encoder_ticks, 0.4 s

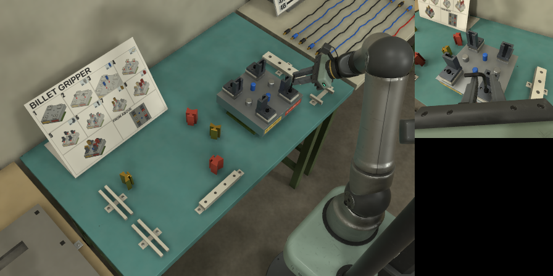R joints 29 19 -26 124 78 62 -140, 453 -234 198, 71 36 -60, 50 -86 8, 22. Torso joints 539. Base. Camera -17 663 1251, 40 -40 -82, -71 -71 0
2375,2266,1758,3459,2931,2758,454,22,539,0,0,2048

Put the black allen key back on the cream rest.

2371,2276,1764,3458,2946,2750,446,22,539,0,0,2048
